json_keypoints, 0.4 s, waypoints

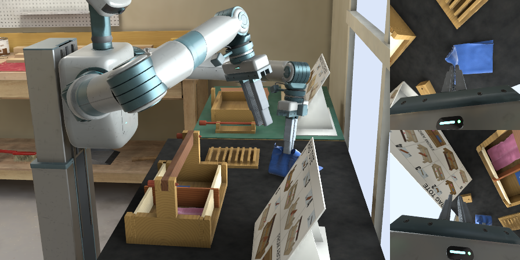R 562 -298 1143, 31 0 -95, -67 71 -22, 18. L 635 94 919, -9 -16 -98, 49 85 -18, 4. Base. Camera 597 -1639 1559, -15 94 -31, 99 15 -3
{"right": {"points": [525.3, -298.1, 1257.5, 575.0, -311.6, 1147.5, 549.4, -284.8, 1139.2]}, "left": {"points": [645.8, 112.6, 1036.8, 640.7, 104.0, 916.6, 628.9, 83.7, 920.9]}, "base": [0.0, 0.0, 0.000]}

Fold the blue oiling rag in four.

{"right": {"points": [525.4, -297.1, 1257.7, 575.0, -310.6, 1147.6, 549.5, -283.9, 1139.3]}, "left": {"points": [692.3, 194.7, 1007.9, 675.5, 165.7, 892.2, 666.2, 149.4, 899.4]}, "base": [0.0, 0.1, 0.000]}
